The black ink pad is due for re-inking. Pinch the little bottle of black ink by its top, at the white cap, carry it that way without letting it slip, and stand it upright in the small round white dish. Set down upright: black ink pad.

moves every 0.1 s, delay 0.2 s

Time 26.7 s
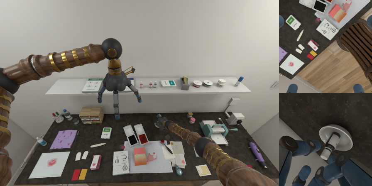C541 R554771435486577562403500477032t500472679i474500614m500523679r440500679e585651312 L471613363500600500600500502195t500610679i610500679m500390679r390500679e374559329

Rm500503500
Rm500503500
Rm500503500
R499497496m500503500
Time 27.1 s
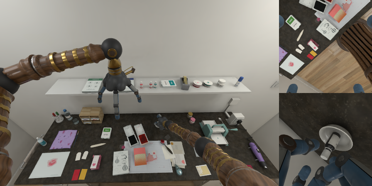C541 R554771435486577562403500477036t500470679i474500614m500526679r440500679e585651312 L471613363500600500600500502195t500610679i610500679m500390679r390500679e374559329

hold
hold
R500498497
hold
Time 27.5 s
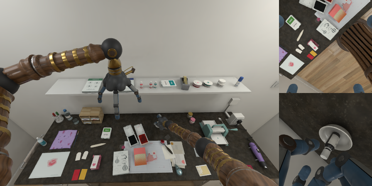C541 R554771434486577562403500477040t500470679i474500614m500529679r440500679e585651311 L471613363500600500600500502195t500610679i610500679m500390679r390500679e374559329

hold
R500491494e510498498
R501483490e522501490
R503477484e530504481
R504473478e533504475
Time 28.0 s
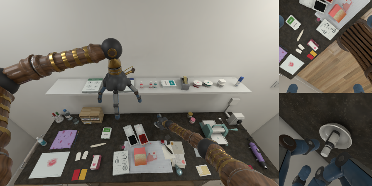C541 R554768432486577562403501477040t500470679i474500614m500530679r440500679e592652308 L472613363500600500600500502195t500610679i610500679m500390679r390500679e375559329

R506471473e535502473
R506473468e533502470
R507474467e529503469
R507475468e525502470
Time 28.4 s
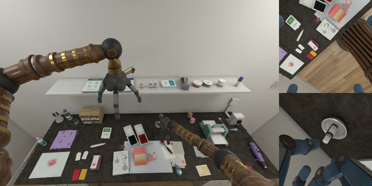C541 R556756422486577563403501478040t500470679i474500614m500530679r440500679e607655293 L471613363500600500600500502195t500610679i610500679m500390679r390500679e374559329

R506479473e520500477
R504484479e515499484
R502490487e509498493
R501496494
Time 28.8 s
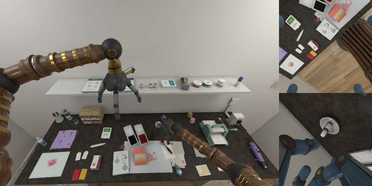C541 R559746410486577563403501478040t500470679i474500614m500530679r440500679e617656280 L471613363500600500600500502195t500610679i610500679m500390679r390500679e374559330

hold
hold
hold
hold
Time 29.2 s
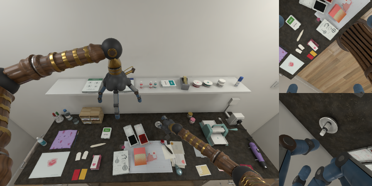C541 R559745409486577562403500477040t500470679i474500614m500530679r440500679e618655279 L471613363500600500600500502195t500610679i610500679m500390679r390500679e374559329

R499499499
R500500500
hold
hold
hold
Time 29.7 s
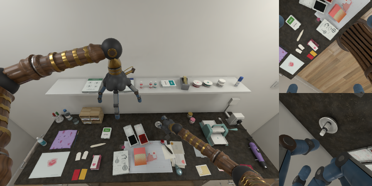C541 R559746409486577562403500477040t500470679i474500614m500530679r440500679e618655280 L471613363500600500600500502195t500610679i610500679m500390679r390500679e374559329

hold
R499499499
hold
hold
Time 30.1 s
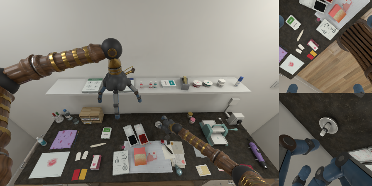C541 R559746409486577562403500477040t500470679i474500614m500530679r440500679e618655280 L471613363500600500600500502195t500610679i610500679m500390679r390500679e374559329

hold
hold
hold
hold
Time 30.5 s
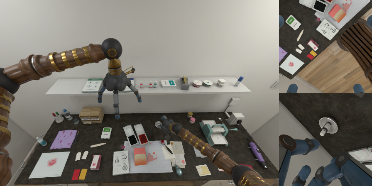C541 R559746409486577562403500477040t500470679i474500614m500530679r440500679e618655280 L471613363500600500600500502195t500610679i610500679m500390679r390500679e374559329

done
